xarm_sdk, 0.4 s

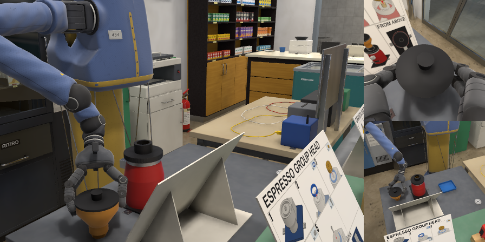R 781 -579 96, 64 -39 -67, -52 -85 0, 109, tips 0 -67 176, 15 66 178, -15 63 178. Base. Camera 1568 -1038 588, -68 68 -28, 71 71 0
arm.set_servo_cartesian([781.3, -578.9, 96.3, 180.0, -48.1, -31.3])
arm.set_gripper_position(608)
arm.move_thumb(0.0, -66.7, 175.9)
arm.move_index(15.2, 66.1, 178.1)
arm.move_middle(-15.2, 63.5, 178.1)
base.move(0.0, 0.0, 0.0)

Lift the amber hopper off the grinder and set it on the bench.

arm.set_servo_cartesian([781.2, -578.7, 96.1, 180.0, -48.0, -31.2])
arm.set_gripper_position(758)
arm.move_thumb(0.0, -83.0, 176.0)
arm.move_index(15.2, 82.3, 178.0)
arm.move_middle(-15.2, 79.7, 178.0)
base.move(-0.1, 0.0, 0.0)
